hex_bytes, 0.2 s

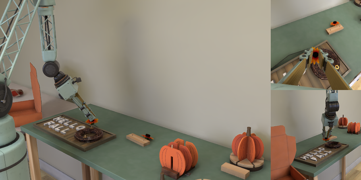R -268 641 1699, 55 83 7, 12 1 -99, 24. Camera 760, -1 28 96, 100 3 0

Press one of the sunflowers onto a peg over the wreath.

7D27FE8037E5813803ED9
